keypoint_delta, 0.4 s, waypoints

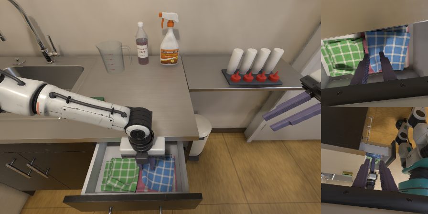R 327 342 271, -70 71 -8, 10 -1 -99, 27. L -51 544 223, 1 100 0, 100 -1 0, 28. Base. Head 0 46. Camera 1371, 0 72 70, 100 0 0

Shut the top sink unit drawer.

R500500500 L490390467500500500500500499 B500500500 E500500
